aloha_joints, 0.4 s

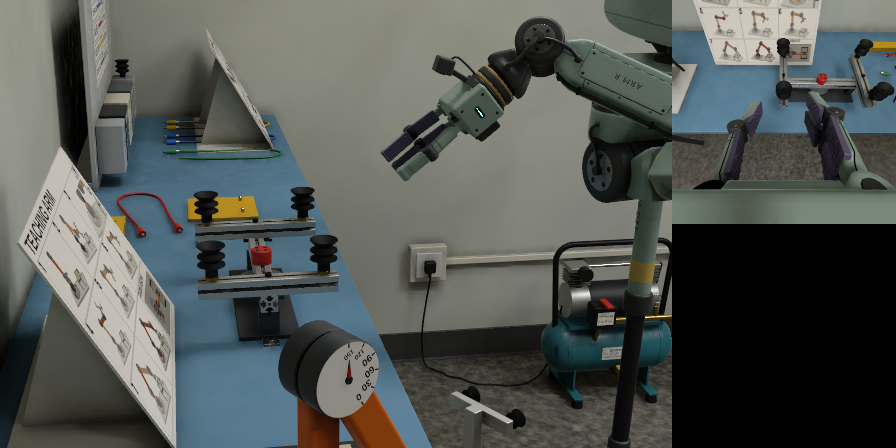R joints -103 100 53 130 86 69 -37, 648 175 1106, 77 0 -64, 0 -100 0, 56. Torso joints 618. Base. Camera 956 1459 1452, -15 -94 -32, -99 16 1
[-1.793, 1.746, 0.920, 2.264, 1.500, 1.206, -0.641, 0.46, 0.618, 0.000, 0.000, 0.000]

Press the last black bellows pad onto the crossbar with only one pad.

done
